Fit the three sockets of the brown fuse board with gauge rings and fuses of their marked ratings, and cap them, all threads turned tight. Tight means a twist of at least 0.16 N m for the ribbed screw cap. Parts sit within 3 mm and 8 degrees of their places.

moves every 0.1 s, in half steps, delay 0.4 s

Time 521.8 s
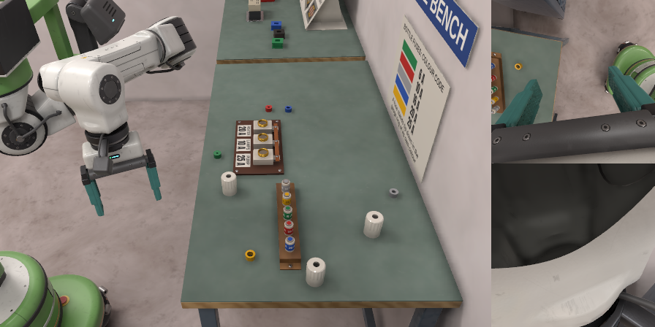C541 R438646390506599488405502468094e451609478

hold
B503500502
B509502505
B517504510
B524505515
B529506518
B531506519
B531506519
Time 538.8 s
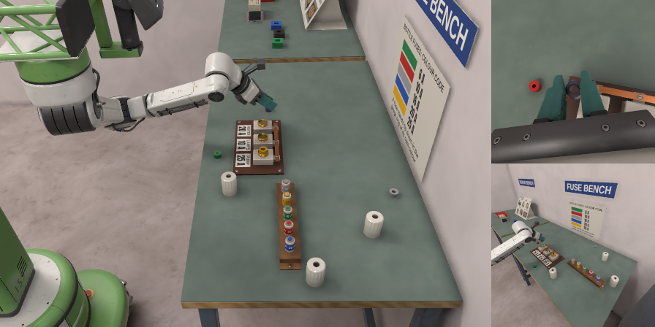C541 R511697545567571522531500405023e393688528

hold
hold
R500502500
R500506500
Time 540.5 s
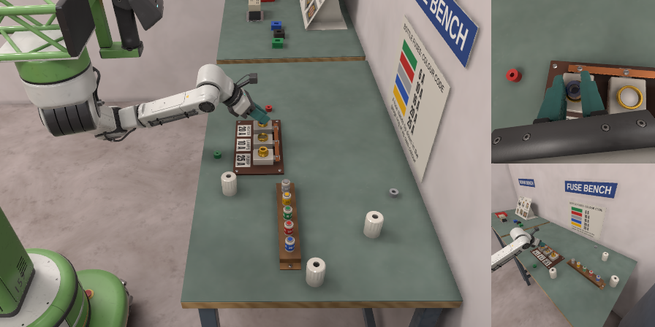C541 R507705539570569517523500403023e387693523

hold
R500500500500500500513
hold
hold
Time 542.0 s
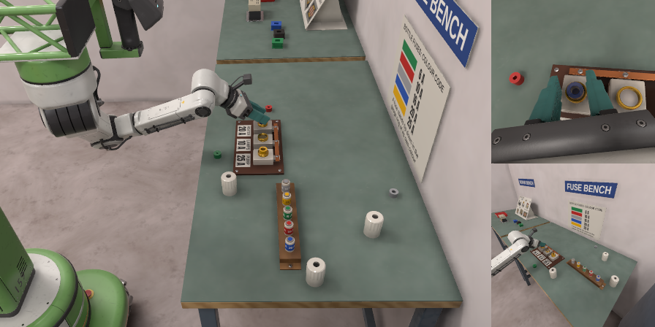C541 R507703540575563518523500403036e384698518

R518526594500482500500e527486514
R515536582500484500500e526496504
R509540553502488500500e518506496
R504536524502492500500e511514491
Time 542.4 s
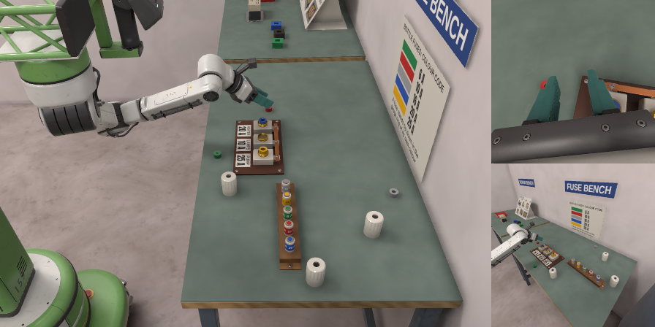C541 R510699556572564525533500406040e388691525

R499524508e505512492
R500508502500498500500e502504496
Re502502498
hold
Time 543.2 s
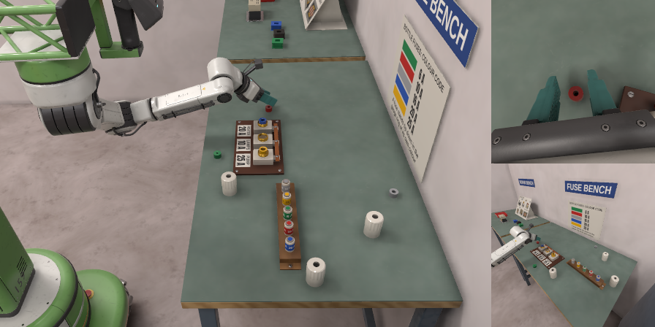C541 R513708571569565533544500410040e394691526

R500526500
R498514500
hold
hold
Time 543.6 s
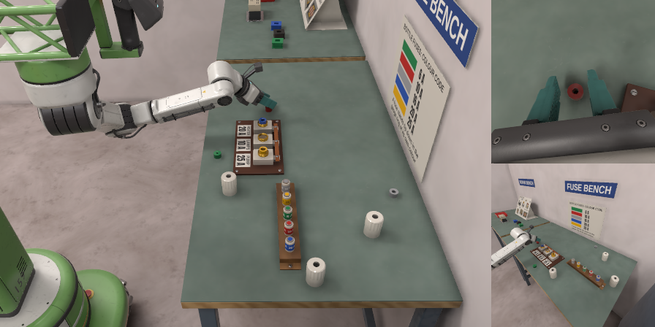C541 R513712571569565533544500410040e394692525

R500500500500500500475
hold
hold
hold
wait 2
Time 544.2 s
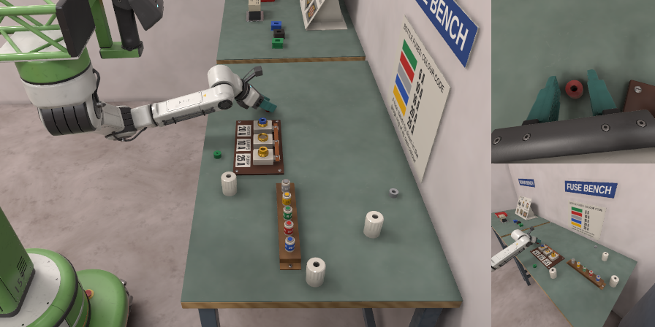C541 R513714571569565533543500410040e394694523

hold
hold
R499480494500500500490
R497462484500502502500
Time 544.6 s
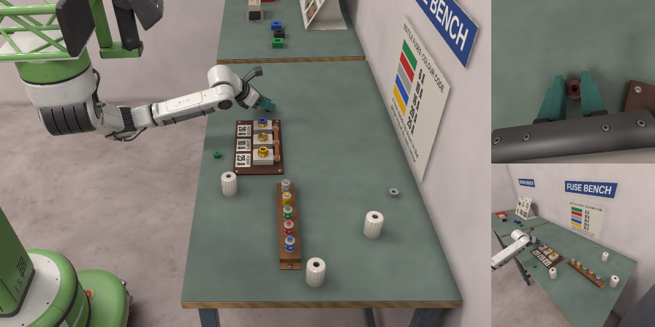C541 R513714571569565533543500410023e394694523

R493450461500504504500
R491446437498508504500
R489448417497510506500e487488509
R488456409497510506500e491488507
R486462402497510508500
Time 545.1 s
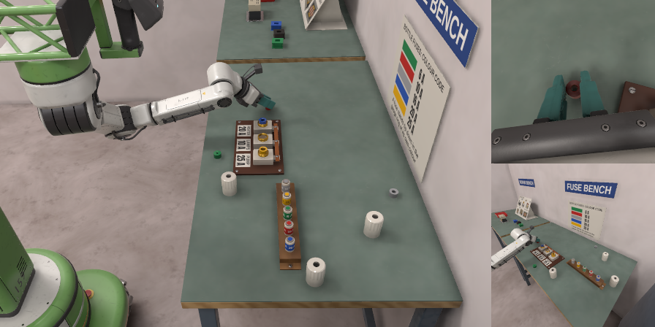C541 R512710570569565533543500410023e394693524

R486466400497512508500
R487472398497512508500
R487480398495512508500
R488500407495512508500
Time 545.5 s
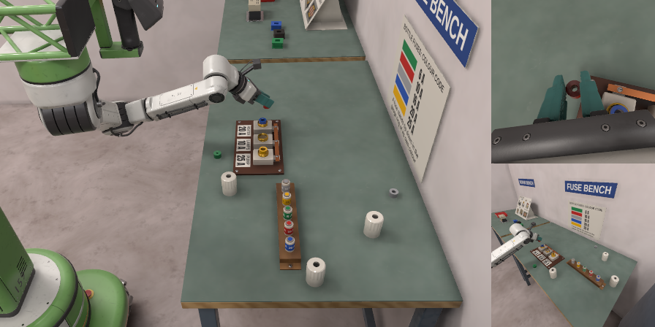C541 R510700554568568528537501407023e391691526

R489522421497512508500e501514490
R492536449e495516488
R496536478498504502500e491516487
R501522494e495510492
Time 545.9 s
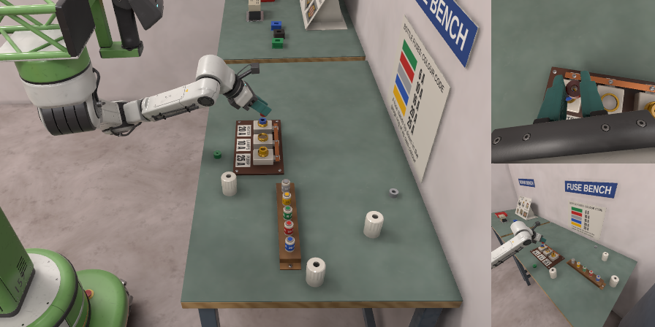C541 R507694532566572521530500404023e392690526

R500508498e498504496
Re500500498
hold
hold
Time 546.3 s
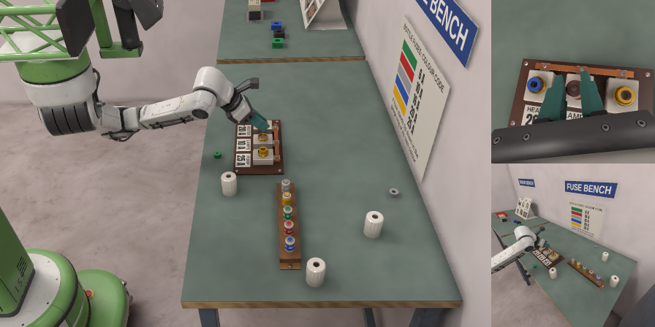C541 R505700521565574516524500403023e392694523

R500504500
R502508500
R502510500
R502510500
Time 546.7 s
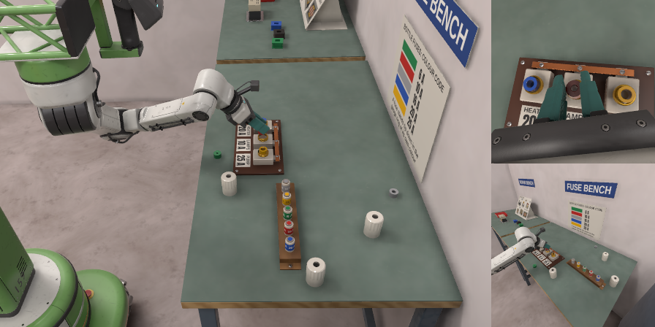C541 R506701520565575515524500403023e391694523

R500510500
R500508500
R502506500
R504504500
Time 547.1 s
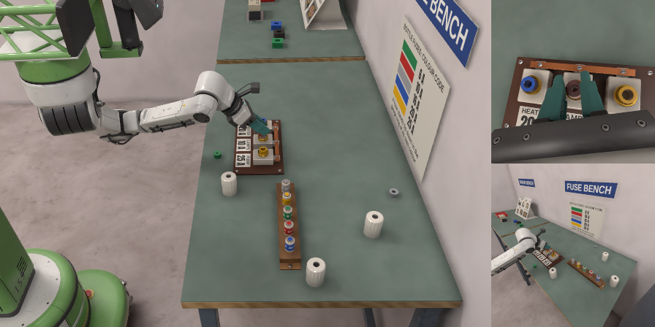C541 R506703520565575515524500403023e391695522

R502504500503502494500
R498502500503502486500
R496502500504500482500
R498502500506500482500
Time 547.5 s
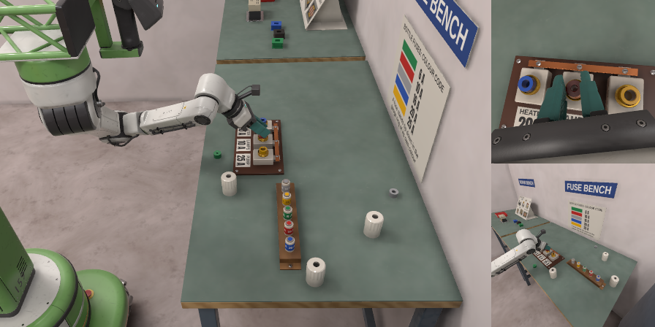C541 R506705520565575516524500403023e391696521

R498500500503500488500
hold
hold
hold
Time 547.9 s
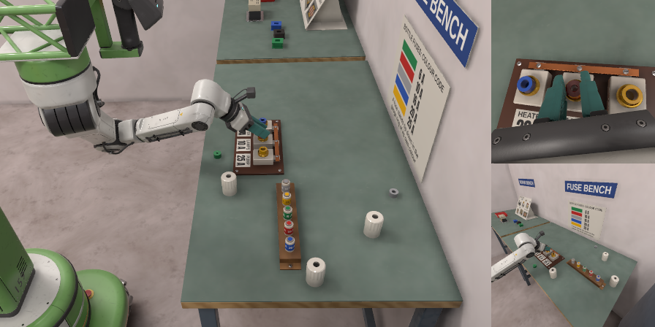C541 R506705520572567517523500403023e387700517

R500500500500500500513
hold
hold
hold
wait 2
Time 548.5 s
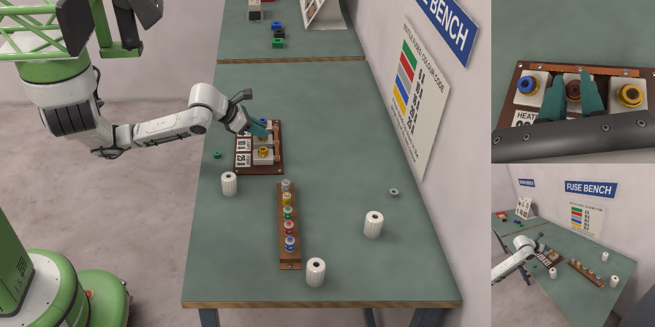C541 R506705520574565517523500403023e385703514

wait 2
R500478496
R503458488500502500500
R515452463502514502500
R526458434502524502500
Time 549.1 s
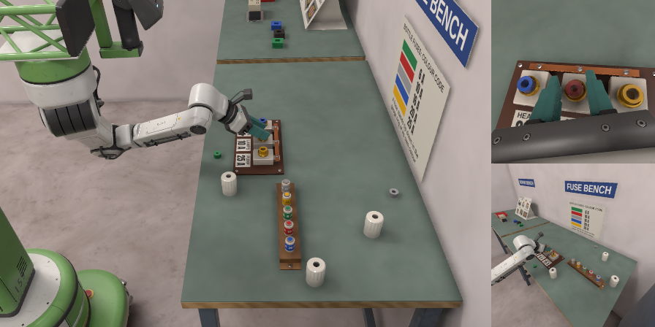C541 R506705520574565517523500403036e385703514

R532472412502532502500
R532486404502536502500
R531494400500536504500e546476522
R527494400500536504500e550474520
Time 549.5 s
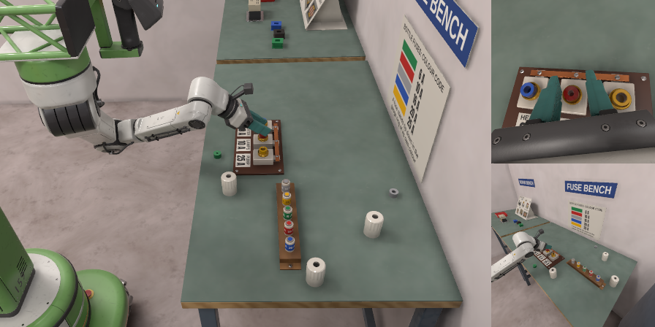C541 R507699517575565514519500402036e388699518

R523494400502536502500e551478514
R521494399502536502500e553478511
R517496399500536504500e557478509
R513496399500536504500e558478505
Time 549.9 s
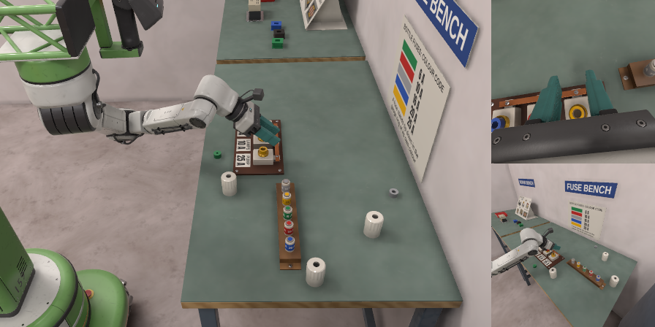C541 R514695497574567496494501400036e398694523

R509494398502536502500e560476503
R505494398502536502500
R501496398500536504500
R499494398500536504500
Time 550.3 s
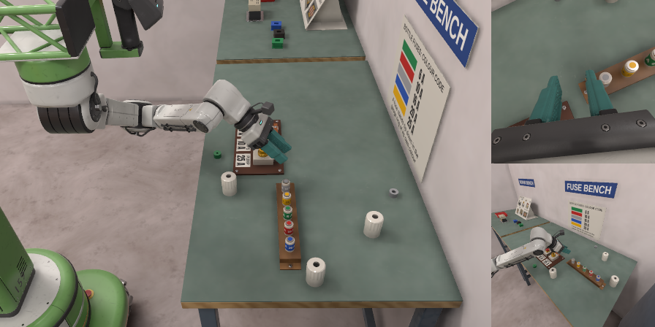C541 R519694475569569477467502405036e410689526

R495494397502536502500
R493496399502536502500
R492508409500534504500
R490520425500532504500
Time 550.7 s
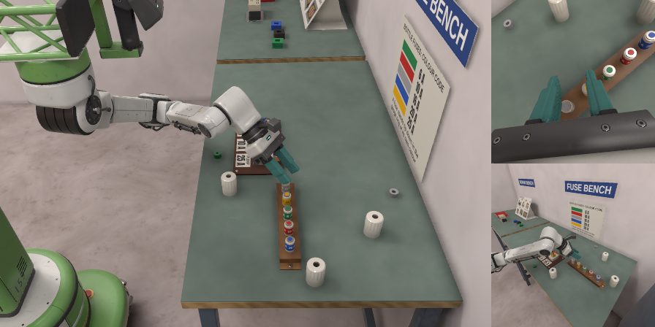C541 R520693453559571461443502418036e424684525

R492530451500524502500
R496532478500514500500
R499522492500506500500
hold
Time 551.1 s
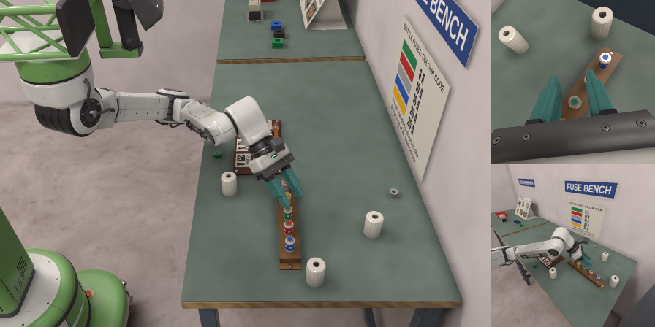C541 R519693431545573448424501436036e438679522

hold
hold
hold
R498510500
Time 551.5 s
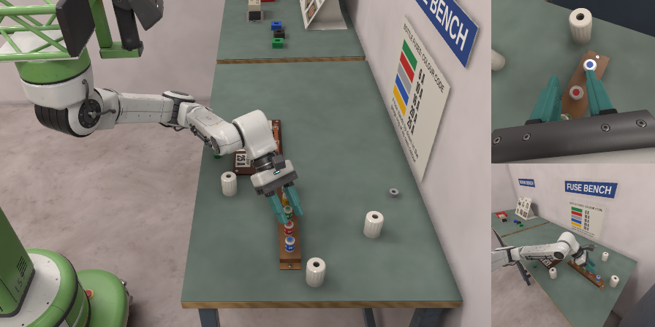C541 R518699424537573443416500445036e441680519

R498524500
R500534502
R500538502
R500532502
R498524500
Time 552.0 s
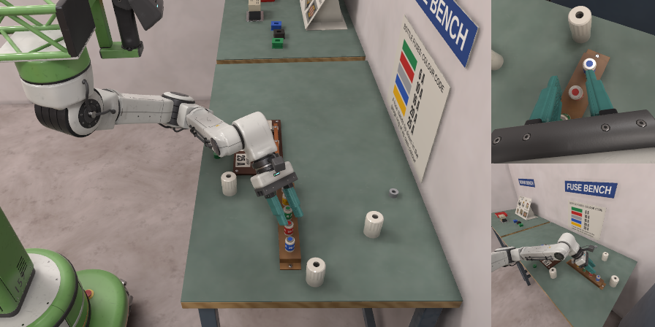C541 R518701424537573443416500445036e441681519

R500512500
R500504500
hold
R498498500500500500477
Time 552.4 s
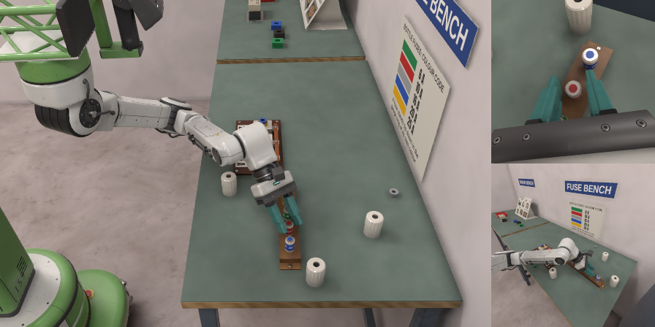C541 R518708425537573443416500445036e438685518

hold
R500500500
hold
hold
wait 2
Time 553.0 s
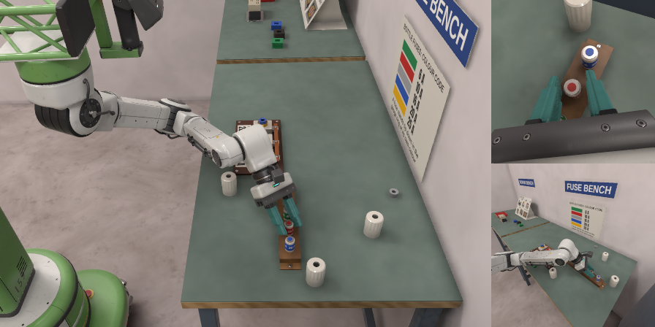C541 R518709425537573443416500445036e437686518

hold
hold
R500498500500500500490
hold
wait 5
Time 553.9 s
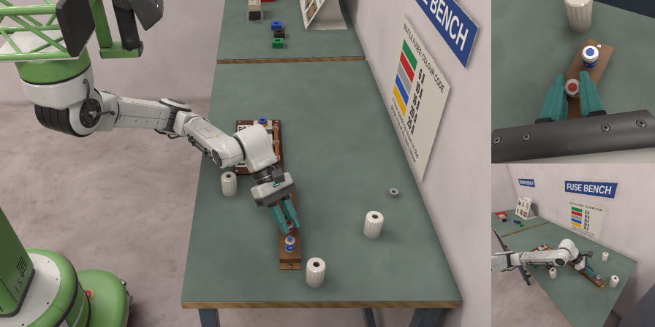C541 R518709425537573443416500445021e437686518

R500478500
R500452504
R500430518500494500500
R503422538500486500500
R506440571500476500500
R508468595500468500500
R509486607500462500500
